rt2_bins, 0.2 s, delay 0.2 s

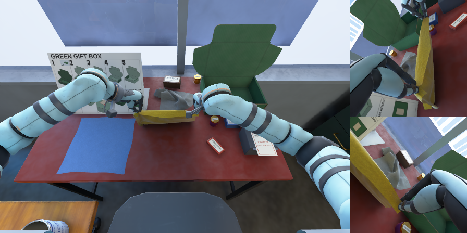R 468 -85 974, 3 1 -100, 99 17 3, 0, tips 11 32 105, 14 42 105, 6 38 53. L 458 141 992, 0 -1 -100, -63 78 -1, 0, tips 12 -33 105, 14 -45 106, 5 -38 52. Base. Head 0 52. Camera 88 1 1464, 58 0 -81, 0 -100 0

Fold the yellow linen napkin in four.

0 116 128 118 126 129 128 255 128 128 128 128 128 128 128 128 128 115 127 117 128 128 125 253 128 128 128 128 128 128 128 128 128 128 128 128 128 128
